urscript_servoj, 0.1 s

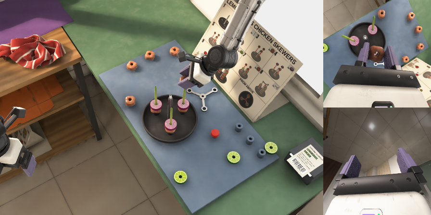R joints 75 5 -89 63 -103 83 -122, 598 19 396, 0 0 -100, 0 100 0, 94. L joints -55 78 -8 107 123 -35 59, 147 417 231, -1 -64 -77, -100 1 0, 39. Torso joints 635. Base. Camera 917 436 1219, -54 -7 -84, -13 99 0
servoj([1.3108, 0.0957, -1.5559, 1.1026, -1.7980, 1.4457, -2.1223]) # right
rq_move(0) # right
servoj([-0.9612, 1.3609, -0.1376, 1.8637, 2.1505, -0.6072, 1.0358]) # left
rq_move(148) # left
set_torso([0.635])
set_base([0.000, 0.000, 0.0000])

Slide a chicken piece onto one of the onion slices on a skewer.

servoj([-0.8466, 1.2997, -0.2206, 1.8119, 2.0913, -0.6506, 1.0525]) # left
rq_move(169) # left
